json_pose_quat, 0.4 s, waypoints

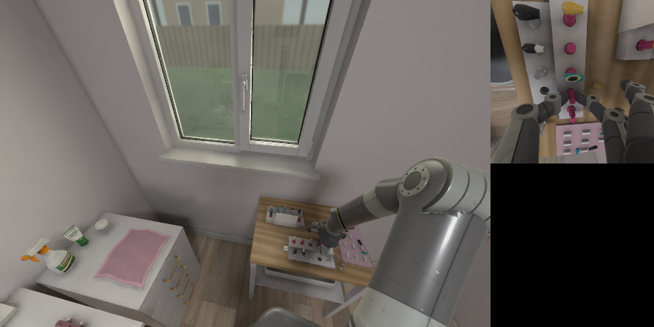R 531 -30 58, 12 1 -99, 99 10 12, 10, tips 0 -19 175, 30 94 176, 0 15 178, -30 94 176. Base. Camera 21 187 890, 74 28 -62, 35 -94 0
{"arm": {"position": [0.531, -0.030, 0.058], "rotation": [0.042, 0.668, 0.742, 0.046], "gripper": 0.010, "thumb": [0.000, -0.019, 0.175], "index": [0.030, 0.094, 0.176], "middle": [0.000, 0.015, 0.178], "ring": [-0.030, 0.094, 0.176]}, "base": [0.000, 0.000, 0.000]}

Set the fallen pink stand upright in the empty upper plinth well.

{"arm": {"position": [0.531, -0.030, 0.057], "gripper": 0.032, "thumb": [0.000, -0.028, 0.175], "index": [0.030, 0.111, 0.167], "middle": [0.000, 0.026, 0.178], "ring": [-0.030, 0.114, 0.165]}}
